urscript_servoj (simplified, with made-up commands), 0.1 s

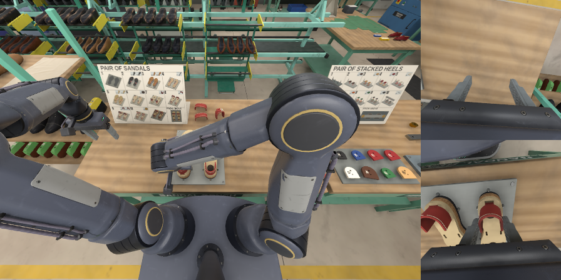R joints -55 39 15 110 -43 53 97, 280 121 84, 31 0 -95, -1 100 0, 45. L joints 10 9 -18 94 -16 68 -21, 382 440 147, 0 0 -100, -5 100 0, 76. Torso joints 505. Base. Head 0 56. Camera 43 2 626, 56 0 -83, 0 -100 0
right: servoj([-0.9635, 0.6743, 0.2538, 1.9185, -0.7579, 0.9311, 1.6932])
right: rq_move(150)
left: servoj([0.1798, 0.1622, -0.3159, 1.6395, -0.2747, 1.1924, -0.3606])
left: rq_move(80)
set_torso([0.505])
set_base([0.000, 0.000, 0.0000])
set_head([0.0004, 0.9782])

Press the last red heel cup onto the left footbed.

right: servoj([-0.9683, 0.6906, 0.2436, 1.9274, -0.7714, 0.9094, 1.7103])
right: rq_move(173)
set_base([0.000, 0.000, 0.0001])
